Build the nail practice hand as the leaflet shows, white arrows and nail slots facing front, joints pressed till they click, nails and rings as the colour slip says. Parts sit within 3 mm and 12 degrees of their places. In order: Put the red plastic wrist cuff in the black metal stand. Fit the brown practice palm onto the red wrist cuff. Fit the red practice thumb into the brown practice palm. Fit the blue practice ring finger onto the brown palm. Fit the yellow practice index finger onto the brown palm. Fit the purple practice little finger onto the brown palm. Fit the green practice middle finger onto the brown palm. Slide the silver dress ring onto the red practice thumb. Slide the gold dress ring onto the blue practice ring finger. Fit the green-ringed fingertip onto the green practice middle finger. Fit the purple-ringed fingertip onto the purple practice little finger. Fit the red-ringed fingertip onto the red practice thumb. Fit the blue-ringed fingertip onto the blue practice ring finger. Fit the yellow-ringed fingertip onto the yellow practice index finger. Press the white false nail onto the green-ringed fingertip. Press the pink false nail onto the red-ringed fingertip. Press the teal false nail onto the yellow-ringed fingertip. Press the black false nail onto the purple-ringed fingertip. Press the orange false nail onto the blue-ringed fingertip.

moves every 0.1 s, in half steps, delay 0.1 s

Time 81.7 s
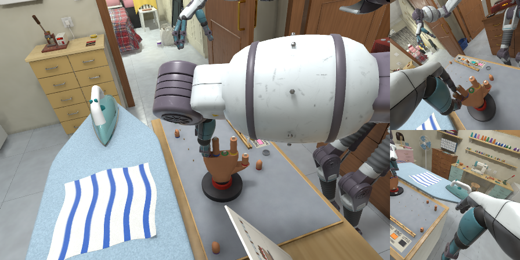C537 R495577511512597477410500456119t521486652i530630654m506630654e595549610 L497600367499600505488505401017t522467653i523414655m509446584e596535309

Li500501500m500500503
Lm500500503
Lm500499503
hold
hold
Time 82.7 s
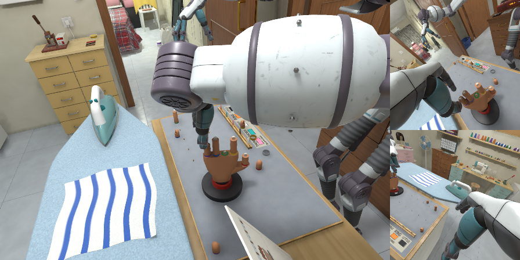C537 R495576510512597477410500456119t521486652i530630654m506630654e595549610 L495591372499600505500505400019t521469653i523415655m509445593e597531308

L469502594500440500500e498472501
L468522602500436500500e491474508
L466530603501436502500e486468514
L468530599500436503500
L470530595500440503500e463428543
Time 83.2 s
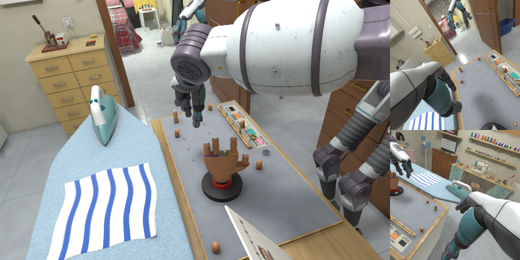C537 R495576510512597477410500456119t521486652i530630654m506630654e595549610 L487595397499600502552503415019t521469653i523415655m509445593e593521312

L473530587500446503500e458416556
L476526574500454503500e456414565
L478522568501458502500e458430566
L480522563501460502500e459456563
L479522562500460503500e458488556
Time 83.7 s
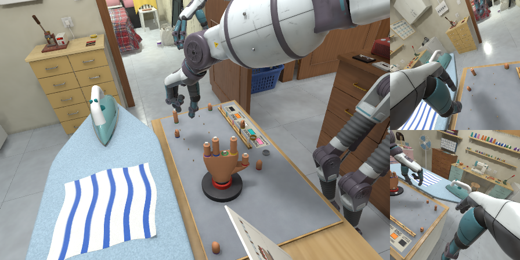C537 R495576511512597477410500456119t521486652i530630654m506630654e595549610 L481601416498600502582503443019t521469653i523415655m509445593e582504328

L479524562498460501500e460520543
L476528572498454501500e455558540
L469526585500444503500e443568560
L465536596498438501500
L463536603498436501500
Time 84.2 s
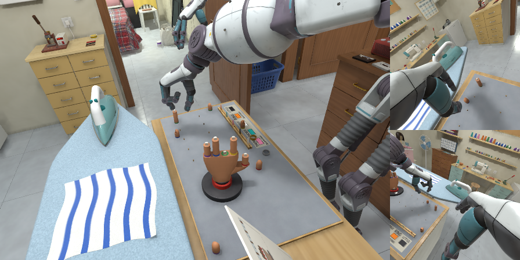C537 R495576510512597477410500456119t521486652i530630654m506630654e595549610 L475608435498600501599502484019t521469653i523415655m509445593e569515343

L465538602497436503500e431536633
L468540596497440503500e439534639
L476542574497452503500e456530617
L488544541498472501500
L495536512
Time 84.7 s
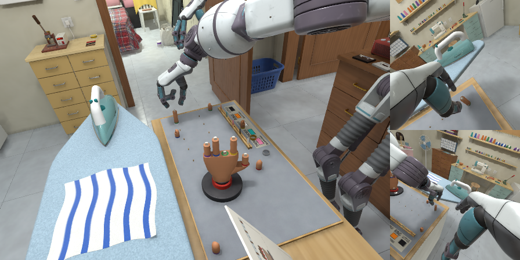C537 R495577511512597477410500456119t521486652i530630654m506630654e595549610 L468619456498600500596502527019t521469653i523415655m509445593e557524371

L499520498
hold
L501500502
hold
hold
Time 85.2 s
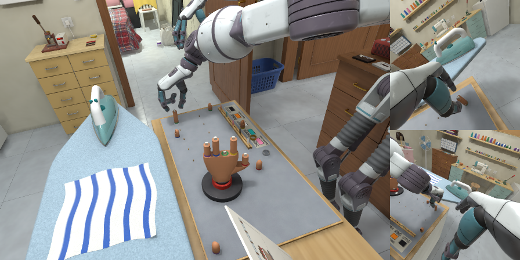C537 R495576511511597477410500456119t521486652i530630654m506630654e595549610 L468621455498600500596502528019t521469653i523415655m509445593e556526372

L501512502
L501524502498500501500
L501532502
L501528502
L500520500
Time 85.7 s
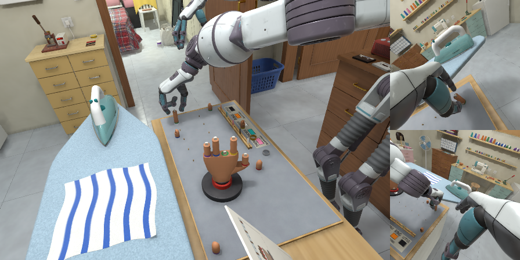C537 R495577511512597477410500456119t521486652i530630654m506630654e595549610 L469626456497600499596503528019t521469653i523415655m509445593e556530373

hold
hold
Lt500499500i500502500
Lt500496500i500505500
hold
Lt500496500i501505500
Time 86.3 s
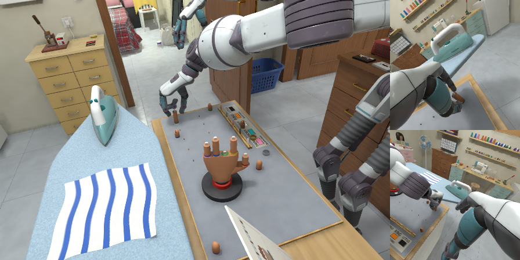C537 R495576511511597477410500456119t521486652i530630654m506630654e595549610 L468627456497600499596503528015t521467653i523418655m509445593e556530373

Lt500497500i501505500
Lt500497500i501505500
Lt500497500i500505500
Lt500496500i500505500
Lt500496500i501505500
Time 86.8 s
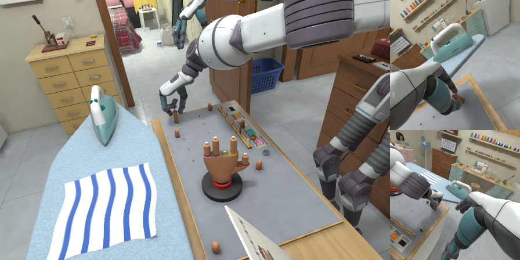C537 R495577511512597477410500456119t521486652i530630654m506630654e595549610 L468627456497600499596503528007t522463653i524425655m509445593e556530373

Lt499500500i500502500
Lt501492498i502509497m500500498
Lt502483495i503517493m500501496
L501498502t503477492i504522491
L501484502m500500496e500484500
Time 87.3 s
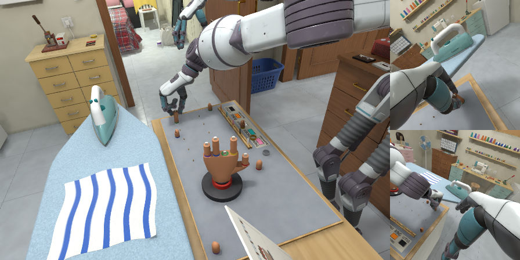C537 R495577511512597477410500456119t521486652i530630654m506630654e595549610 L468627456497600499596503528003t522461653i525428654m509446590e556530373

L502468499t502477493i503521492m500500496e502474496
L505450488500494500500m500500496e505466488
L514440473502488499500t503478493m500500496e508462478
L526440447502476499500e515456462
L538448424499466498500m500500496e520460449
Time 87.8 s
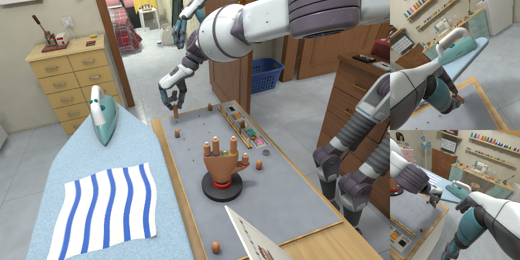C537 R495577511512597477410500456119t521486652i530630654m506630654e595549610 L470617452497600499594503533002t521460653i524428655m509446584e558522368

L542450410499462498500e522464445
L544454409499460498500m500500497e525464446
L543454407499458498500m500499498e528464446
L544452409499458498500e529466447
L546454408499460496500e529470450
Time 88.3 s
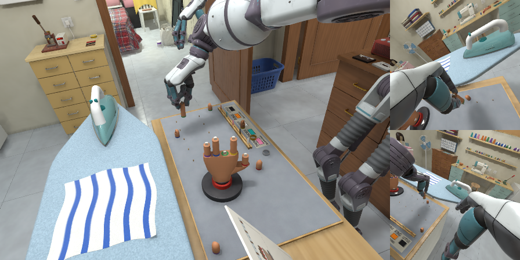C537 R495576510511597477410500456119t521486652i530630654m506630654e595549610 L481604429497600499577503563003t521460653i524428655m509445580e565512353

L546456408499460496500e532468450
L543452407499458498500
L544456409499458498500
L544456409497458497500e536474452
L544454406499458496500e539472452
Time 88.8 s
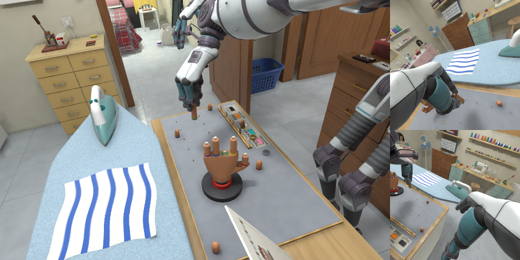C537 R495577511511597477410500456119t521486652i530630654m506630654e595549610 L492592406497600499550502586003t521460653i524428655m509445579e573506339

L546454408500458497500e540478451
L546454408499458498500e541478453
Re499500498 L546456408497460497500e542464463
L543456407497460497500e544452469
L542472410499460498500e541466468
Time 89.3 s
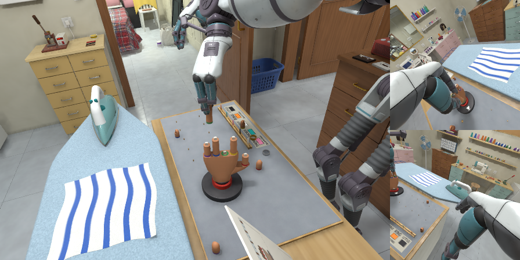C537 R495576510511597477410500456119t521486652i530630654m506630654e595549610 L503581382498600498517502599003t521460653i524428655m509445579e585497328

L539496418500462497500t505478493m500499499e533492468
L525534446500474497500
L508562472
L502574493
L500556500
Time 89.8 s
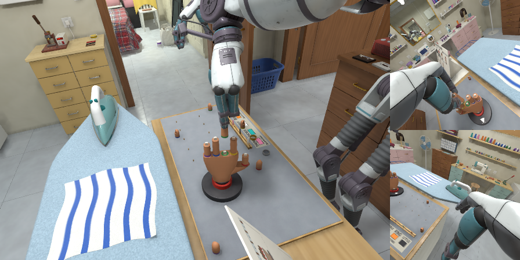C537 R496577510511597477410500456119t521486652i530630654m506630654e595549610 L509587368500600498495502600003t522460653i524428655m509444579e588502322

L501528502
hold
hold
hold
L497504497500502500500
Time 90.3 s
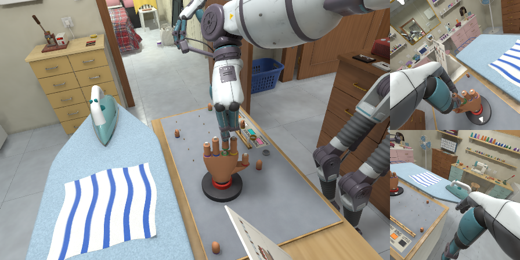C537 R496576511511597477410500456119t521486652i530630654m506630654e595549610 L510592368500600498495502600003t522460653i524428655m509444579e587504322

L496504495500506500500e503492497
L496502493502508499500
L498500494502506499500
L497502497
L500510500501502502500
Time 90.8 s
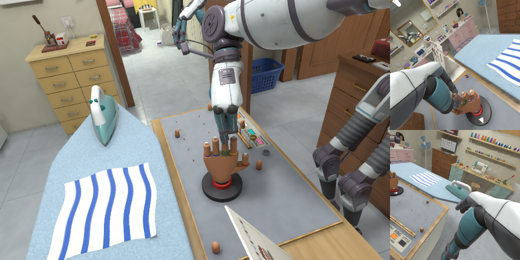C537 R495576511511597477410500456119t521486652i530630654m506630654e595549610 L509592367500600499499501600003t522460653i524428655m509444579e588503321

L500514500
L500512500
hold
L500502500
hold
